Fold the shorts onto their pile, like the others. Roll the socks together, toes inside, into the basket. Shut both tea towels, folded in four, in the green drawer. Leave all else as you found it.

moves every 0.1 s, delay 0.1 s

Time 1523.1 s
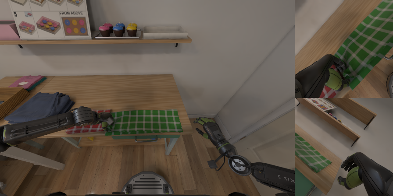C546 R572630317480571567480429568028t515525624i521568625m504568625r488568622l472570609e634566233 L442639321496598483483483403032t515476625i521429626m504429625r491467567l480466563e375570266 E500546

hold
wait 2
L499498498500499499500
L499497497
L500498496
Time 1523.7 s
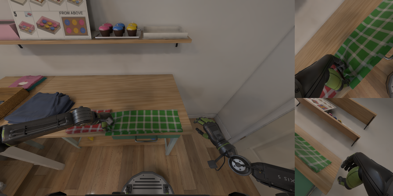C546 R572630317480571567480430568028t515525624i521568625m504568625r488568622l472570609e634566233 L442638320497598483484483403032t515476625i521429626m504429625r491467567l480466563e375570265 E500546

L500499495
L500499495
L499499495
L499499495
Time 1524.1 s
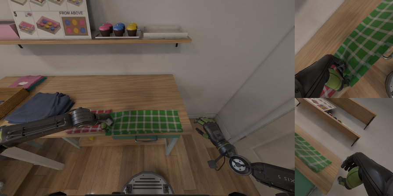C546 R572630317480571567480430568028t515525624i521568625m504568625r488568622l472570609e634566233 L442638319497598483484483403032t515476625i521428626m504429625r491467567l480466563e375570264 E500546

L499499495
L500499495
L500500495
L500500495
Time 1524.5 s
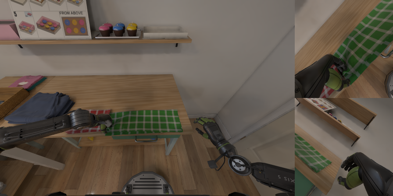C546 R572630317480571567480430568028t515525624i521568625m504568625r488568622l472570609e634566233 L442638317497598483484483403032t515476625i521428626m504429625r491467567l480466563e374570263 E500546

L500499495
L499499495
L499499495
L499499495
